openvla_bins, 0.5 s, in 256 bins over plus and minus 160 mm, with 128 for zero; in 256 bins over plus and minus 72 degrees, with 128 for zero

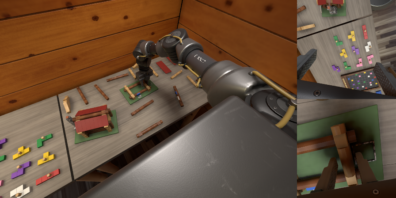R -28 -114 889, 0 57 82, 82 -47 33, 36. L -497 7 284, 0 57 82, 0 82 -57, 110. Base. Camera 1500, 0 -57 -82

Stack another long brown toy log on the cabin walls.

178 105 99 128 128 128 83 128 128 128 128 128 128 255 128 128 128
